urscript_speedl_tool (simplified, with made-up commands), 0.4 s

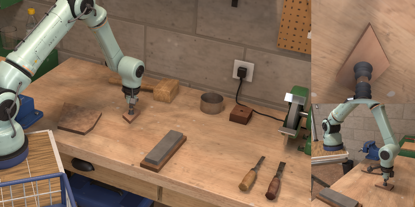R -58 1071 1743, 0 100 0, -95 0 -33, 0. Camera 1084, 2 51 86, 100 -4 0

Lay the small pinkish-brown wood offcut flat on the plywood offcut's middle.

speedl(in_tool([-0.004, 0.027, -0.062, 0.00, 0.00, 0.00]), a=5)
rq_move(255)
